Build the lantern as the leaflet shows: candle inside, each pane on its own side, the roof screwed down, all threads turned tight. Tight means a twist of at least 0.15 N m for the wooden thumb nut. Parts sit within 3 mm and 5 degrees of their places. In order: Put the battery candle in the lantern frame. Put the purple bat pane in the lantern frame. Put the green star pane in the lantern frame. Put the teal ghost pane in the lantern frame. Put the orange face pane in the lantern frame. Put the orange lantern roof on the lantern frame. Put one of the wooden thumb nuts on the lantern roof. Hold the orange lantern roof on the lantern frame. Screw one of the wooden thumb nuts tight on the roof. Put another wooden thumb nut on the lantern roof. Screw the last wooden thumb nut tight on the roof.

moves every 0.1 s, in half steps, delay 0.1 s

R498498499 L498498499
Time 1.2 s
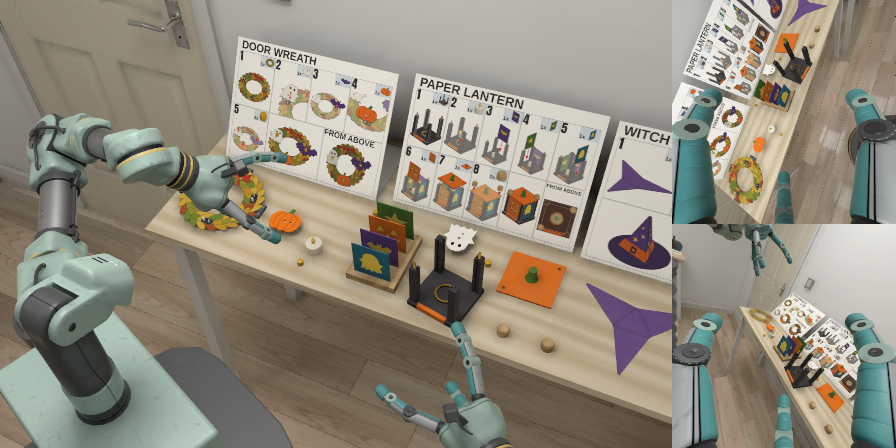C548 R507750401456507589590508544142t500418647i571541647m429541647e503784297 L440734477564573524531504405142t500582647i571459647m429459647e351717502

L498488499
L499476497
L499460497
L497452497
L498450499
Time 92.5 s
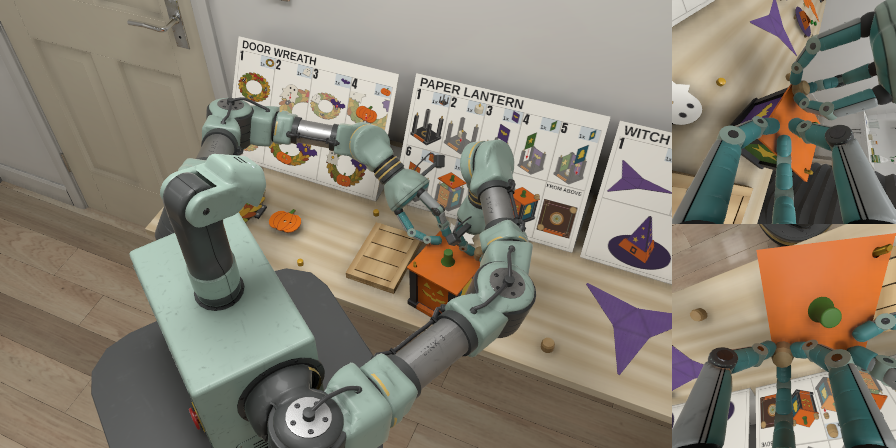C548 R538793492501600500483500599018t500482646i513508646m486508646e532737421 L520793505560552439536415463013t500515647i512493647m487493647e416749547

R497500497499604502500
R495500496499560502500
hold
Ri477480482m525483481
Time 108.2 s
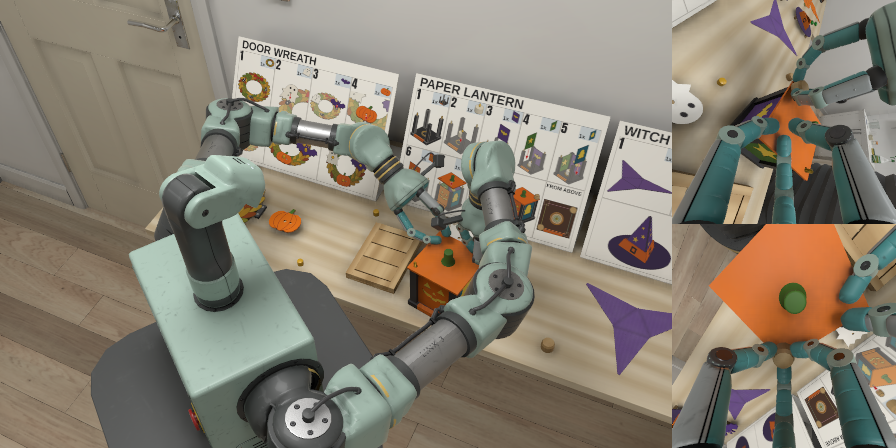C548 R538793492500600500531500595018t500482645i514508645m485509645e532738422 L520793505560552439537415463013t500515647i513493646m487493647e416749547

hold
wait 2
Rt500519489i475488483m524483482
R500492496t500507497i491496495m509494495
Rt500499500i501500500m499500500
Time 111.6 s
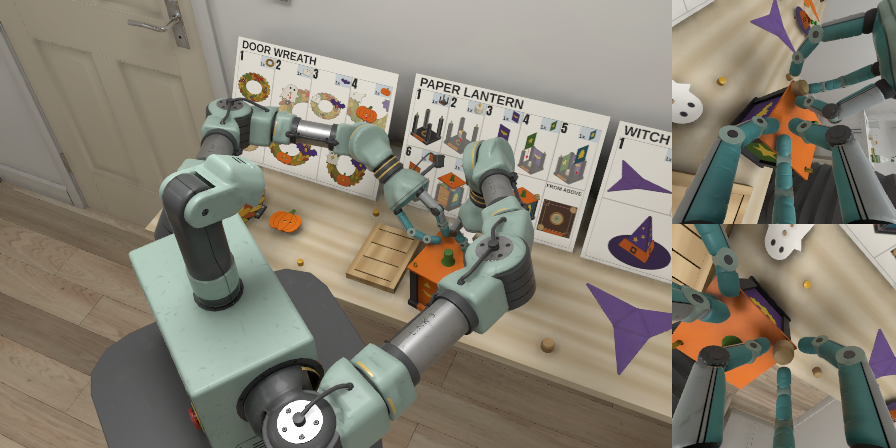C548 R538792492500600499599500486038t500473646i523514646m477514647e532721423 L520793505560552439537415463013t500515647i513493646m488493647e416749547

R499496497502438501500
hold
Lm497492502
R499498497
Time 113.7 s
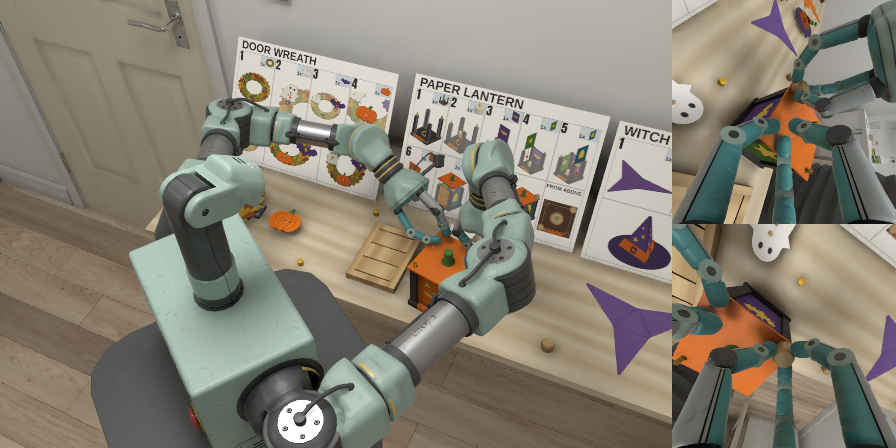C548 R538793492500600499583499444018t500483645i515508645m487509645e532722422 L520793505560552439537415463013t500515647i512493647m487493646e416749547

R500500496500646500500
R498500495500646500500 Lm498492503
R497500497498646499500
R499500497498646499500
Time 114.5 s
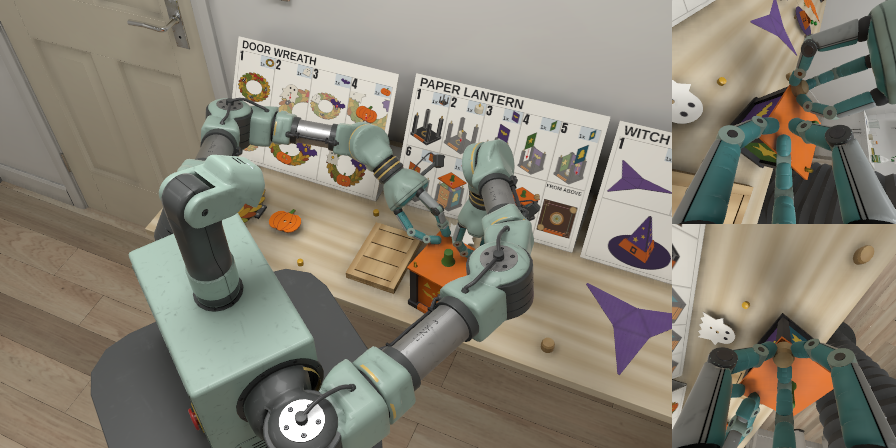C548 R538793492500600499443499418018t500483645i515509645m487509645e532726422 L520793505560552439537415463013t500515647i513493646m488493647e416749547

R499500497500646500500
R499498497500644500500
R499500497500644500500i470481476 Lm497492502
R499500497500644500500 Li503492503
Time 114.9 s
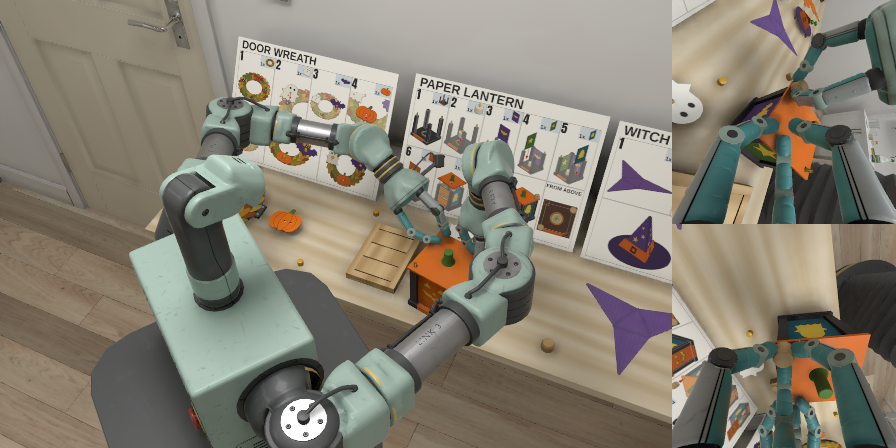C548 R538794492500600500400500491018t500483645i515509645m487508645e533729422 L520793505560552439537415463013t500515647i513492646m488493647e416749547

R499500497500642500500e494526504
R499500497500622500500
R499500497500598500500 Li503492503m497492502
R497498497500580500500m528479476
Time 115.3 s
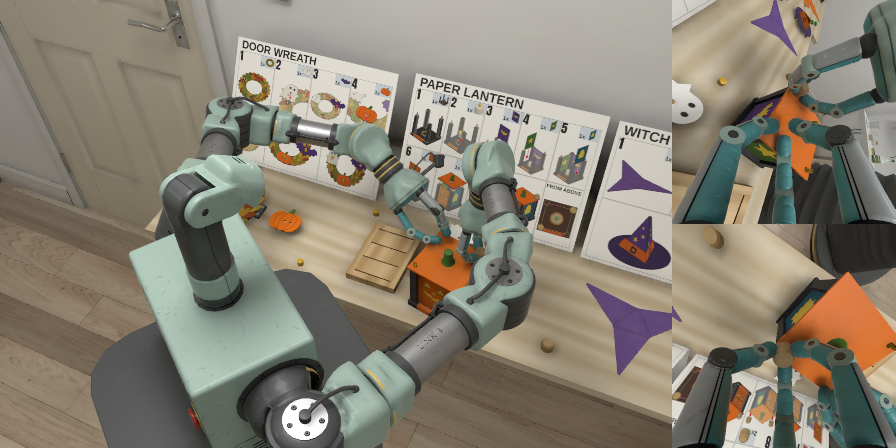C548 R538794492500600500414500552018t500483645i515508645m487509645e532732422 L520793505560552439537415463013t500515647i512493647m487493647e416749547

R497498497500570500500
R497498497500566500500
R497498497500562500500
R497498497500544500500i468483475m526477476
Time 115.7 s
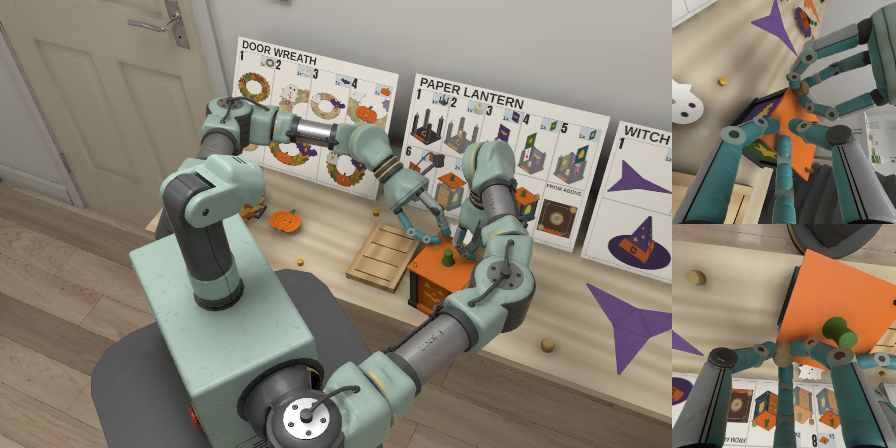C548 R538794492500600500444500583018t500483645i516506645m488510644e532734422 L520793505560552439537415463013t500515647i512493647m487493647e416749547

R497498497500526500500 Li504492502
hold
Ri467485476m524475477
hold
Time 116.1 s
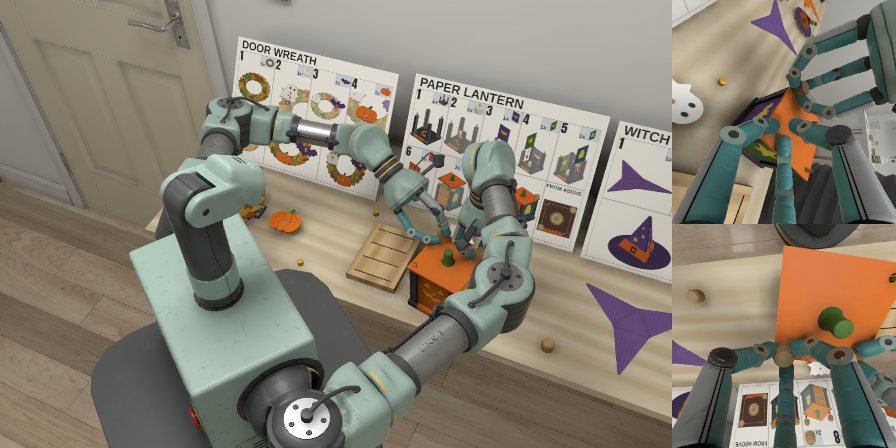C548 R538794492500600499453500588018t500482645i517506645m489510644e532734422 L520793505560552439537415463013t500515647i512493647m487493647e416749547

hold
R497498497500514500500
R497498497500524500500t501526484i466486476m523474477
R497498497500526500500
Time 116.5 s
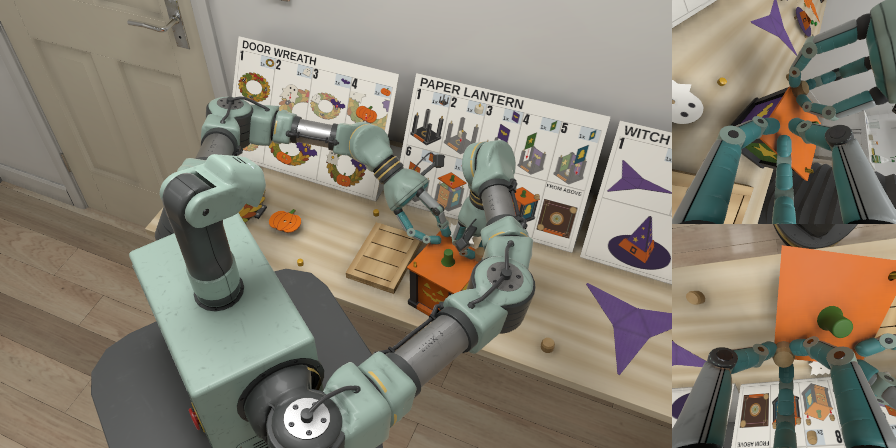C548 R538794492500600499456500590018t500482645i517506645m489510644e532734422 L520793505560552439537415463013t500515647i512493647m487493647e416749547

Lm497491502
hold
Rt501526484m523473477
hold
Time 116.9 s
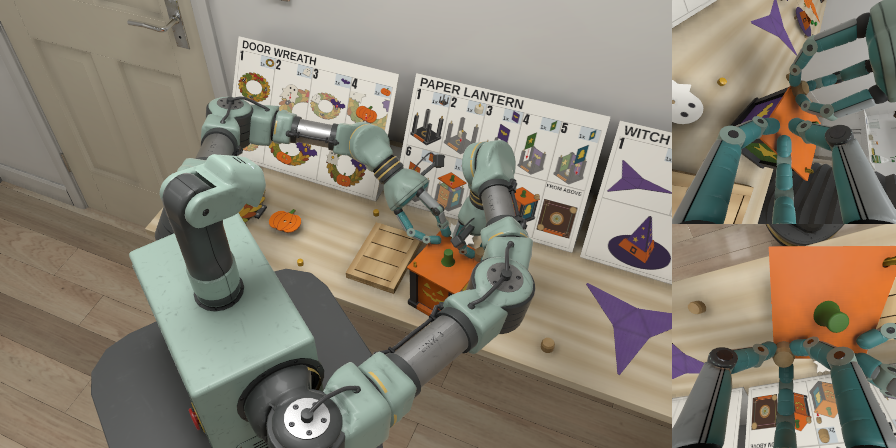C548 R538794492500600499465501593018t500482645i516506645m488510644e532735422 L520793505560552439537415463013t500515647i512493646m487493646e416749547

Rt501526484i466487476m522472477 Li504492502
Rt501521488i474488483m521479482 Lm498491503
Rt500507497i490496496m507492496
Rt500499500i501500500m500501500 Li504492503
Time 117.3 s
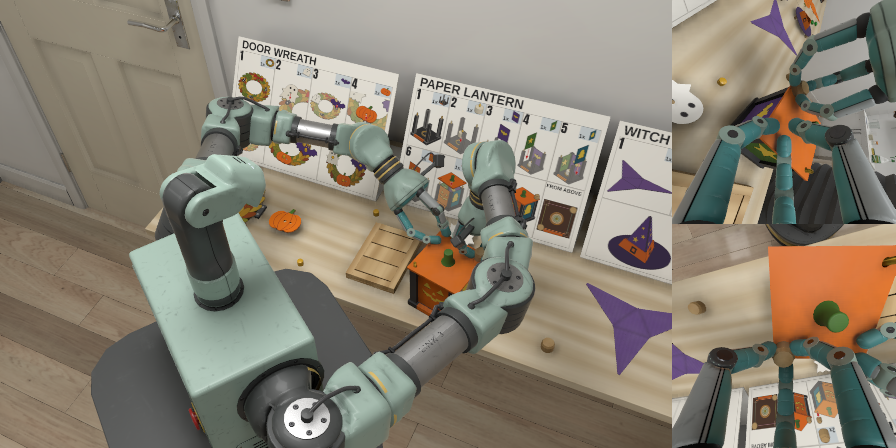C548 R538794492500600499465501594018t500482645i517506645m488510645e532735422 L520793505560552439537415463013t500515647i512493646m488493646e416749547

Rt500498500i501501500m498501500
Rt500497500i502502500m498501500
Rt500497500i503502500m497501500
Rt500495501i504504501m492502501 Lm497491502
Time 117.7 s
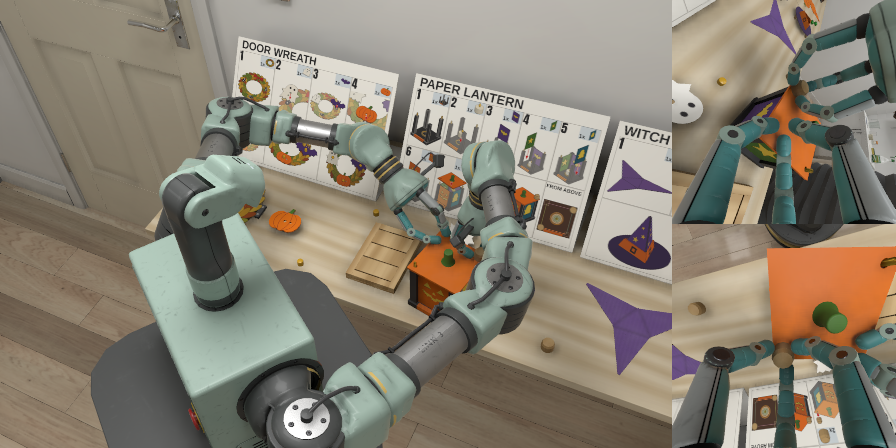C548 R538794492500600499465501594026t500478645i519508645m485512645e532735422 L520793505560552439537415463013t500515647i513493647m488493647e416749547

Ri504504501m491502501
Ri503504501m494501501
Rt500498500i502503501
R499496497i502503501 Lm497491502
R499482497t500499500i502503501
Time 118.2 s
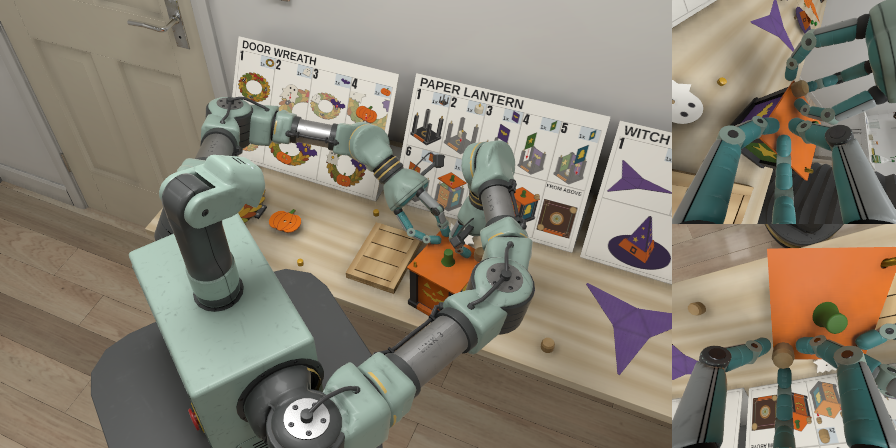C548 R538794492500600499465501594036t500474646i522512646m477514646e532735422 L520793505560552439537415463013t500515647i513493647m488493647e416749547

R499466497
R499456497i501501500m499500500
R499458497i500499500 Lm497491502
R500472496
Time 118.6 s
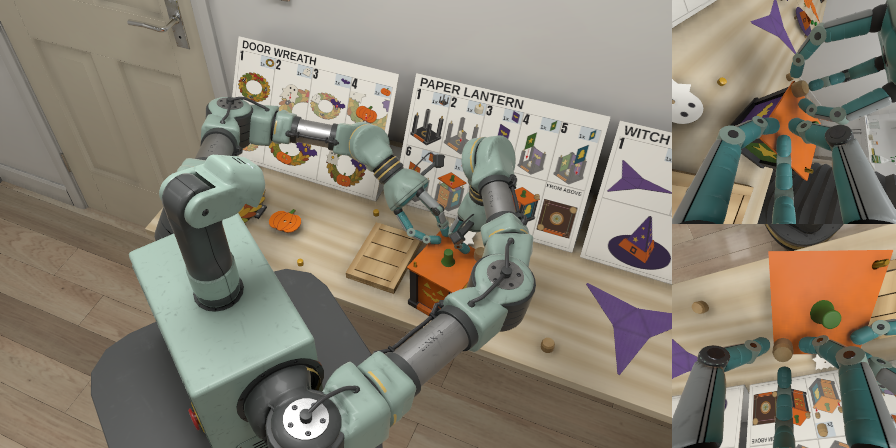C548 R538789492500600499465500594039t500473646i524514647m477514646e532731422 L520793505560552439537415463013t500515647i513493647m488493647e416749547

hold
R499492497
R499496497
hold
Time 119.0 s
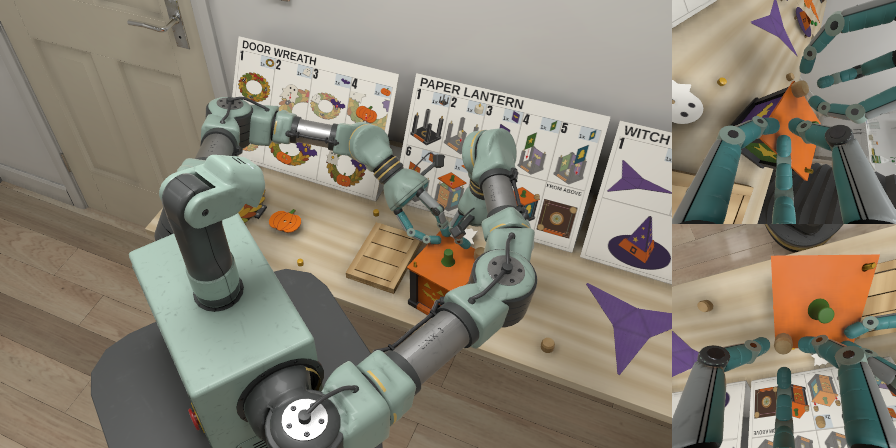C548 R538787492500600499465500594038t500473646i524513647m477514646e533730422 L520793505560552439537415463013t500515647i512493647m487493646e416749547

hold
R508486486500492500500t500495500i504502500m496502500
R520476474500482500500t500493500i505503500m495503500
R538470455500468500500t500495500
R551472439502458501500
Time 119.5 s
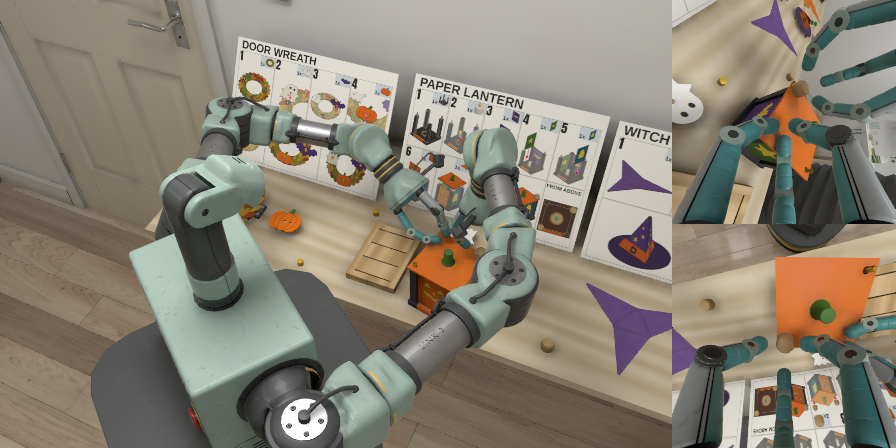C548 R540785490500600499460501592047t500468646i527515647m473516646e535728419 L520793505560552439537415463013t500515647i512493647m487493646e416749547

R563480427502452501500i501501500
R569490418502448501500m499500500
R570500415500448500500
R570508416500448500500
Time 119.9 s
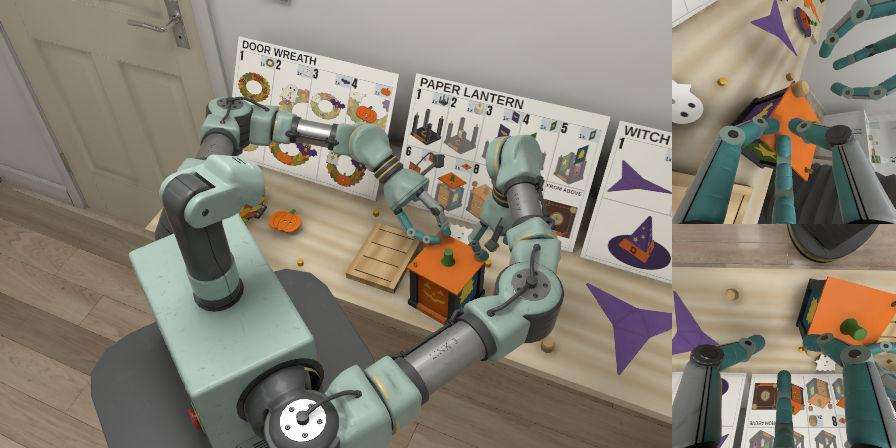C548 R549782480500600500438500578050t500467646i529516647m471517647e543726407 L520793505560552439537415463013t500515647i512493647m487493646e416749547

R569518418500448500500
R565528423500446500500 Lm497492503
R556544433500446500500
R545560445500446500500
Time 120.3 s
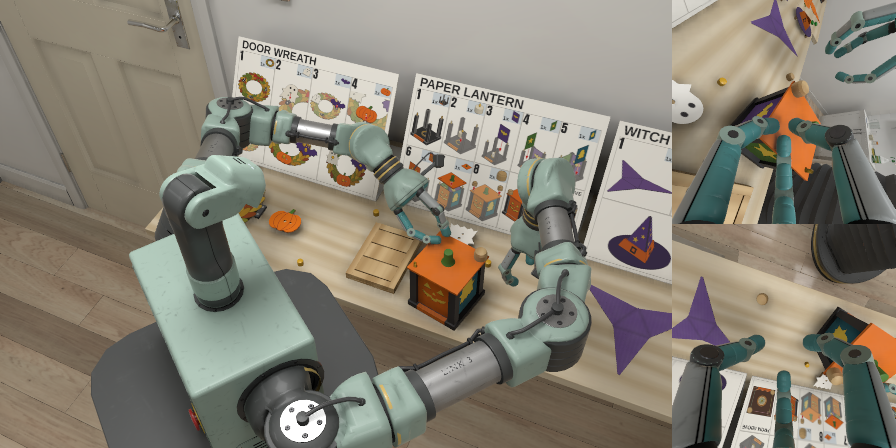C548 R560785467500600500418500557050t500467646i529517647m471516647e548727396 L520793505560552439537415463013t500515647i512493647m488493647e416749547

R532576459500446500500e508548475
R523592471500446500500e502556486
R516600478500448500500e496566494
R511602483500448500500
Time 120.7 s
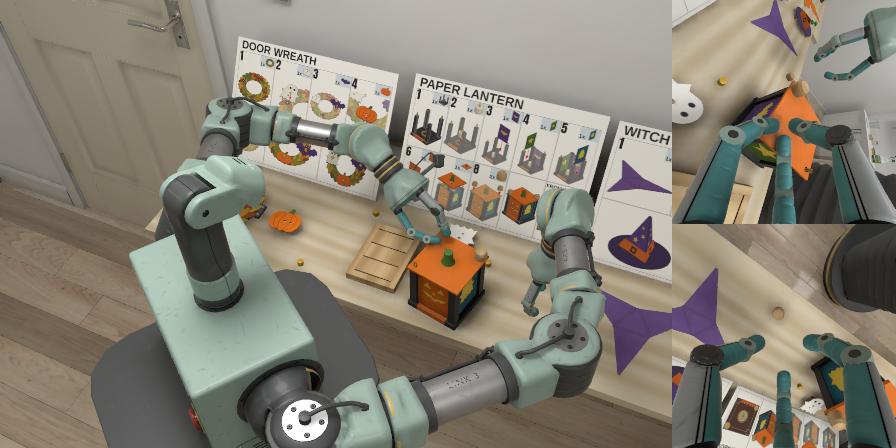C548 R566798461500600500405500531050t500467646i529517647m471516647e549734392 L520793505560552439537415463013t500515647i513493647m488493647e416749547

R511596485500452500500
R508586486500458500500
R507568488500466500500 Lm496491502
R504550491501474498500
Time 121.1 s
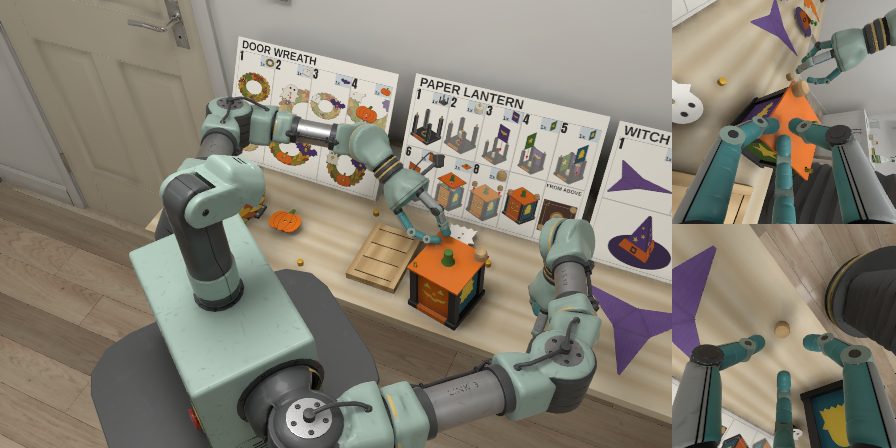C548 R567811459499600500400499508050t500467646i529517647m471516647e548741392 L520793505560552439537415463013t500515647i513493647m488493647e416749547

R502528494
R500514496
hold
hold
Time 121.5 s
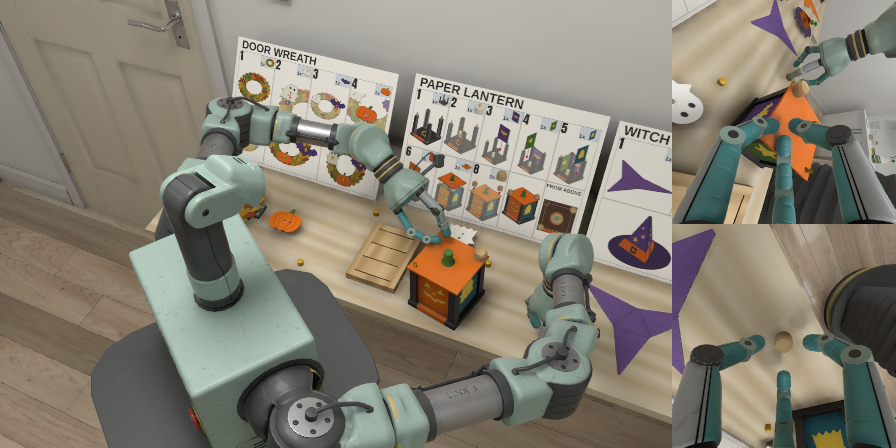C548 R568818458500600500400500497050t500467646i529517647m471516647e548744392 L520793505560552439537415463013t500515647i512493647m487493647e416749547

hold
Li505493502
R499500497t500504500i496498500m504498500 Lm496492502
R500512500i495497500
R500524500499500502500t500504500i495497500m504498500
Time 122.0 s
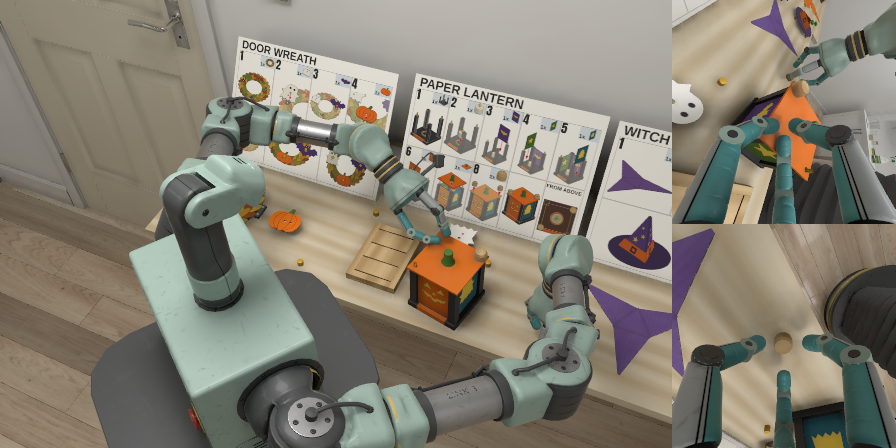C548 R568818458500600500400500497047t500469646i527516647m473516647e548745392 L520793505560552439537415463013t500515647i513493646m488493646e416749547

R497532501t500504500i495497500m504498500
R498532499t500504500i495497500m504498500
R498522499t500504500i495497500m504498500 Li504492503
Rt500504500i495497500m504498500 Lm496491503
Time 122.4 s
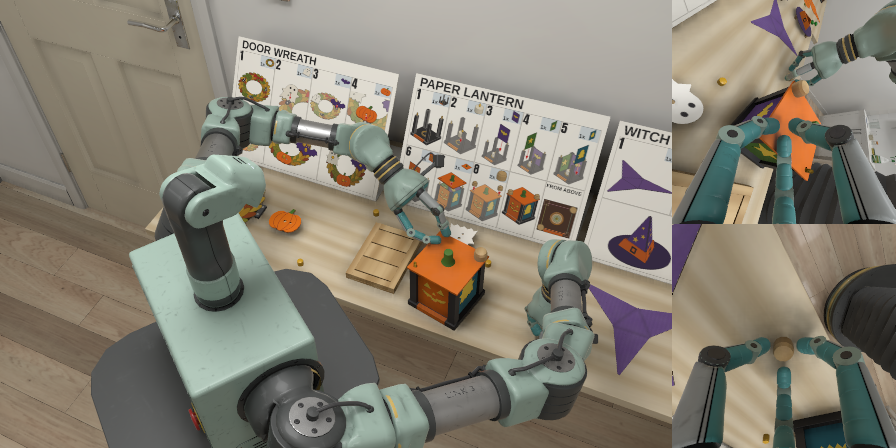C548 R568823459499600500400499497035t500474646i521512647m477513647e546747393 L520793505560552439537415463013t500515647i513493646m487493646e416749547

Rt500504500i495497500m504497500
Rt500504500i495497500m504497500
R499498497t500504500i495497500m504497500
Rt500504500i495497499m504498500
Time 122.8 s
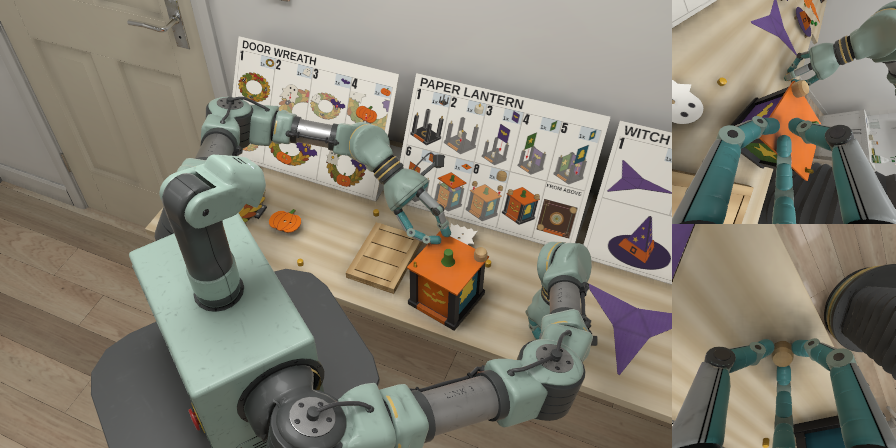C548 R568824459499600500400499497023t500479647i515509647m482510647e546748394 L520793505560552439537415463013t500515647i512493646m487493646e416749547

Rt500499500i499499499m502499500 Li505492503
Rt500508496i488493493m511494494
Rt500517492i478487486m521488487
Rt500524487i472484479m528484480
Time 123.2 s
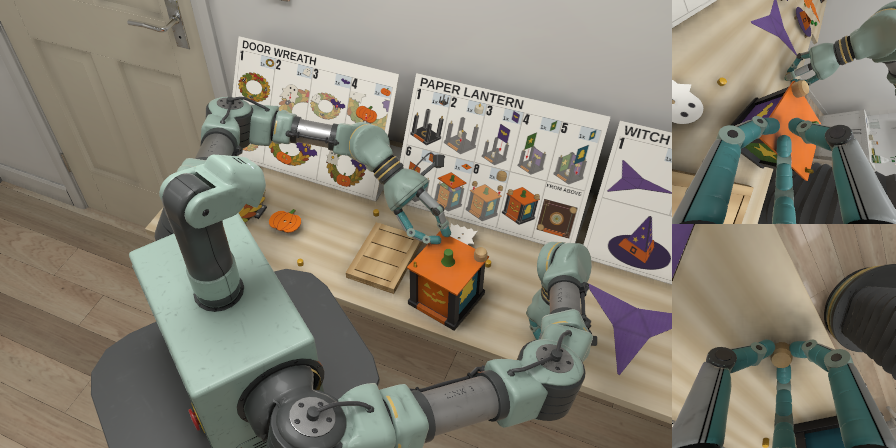C548 R568824459499600500400499497019t500480646i513508646m485509646e546748394 L520793505560552439537415463013t500515647i512493646m487493646e416749547

R499494497i473484480m526485481
R499474497i475484481m526485482 Li505492504m496491504
R496450498500496500500i475483481
R491422501500484500500t500517492i481486487m519488488
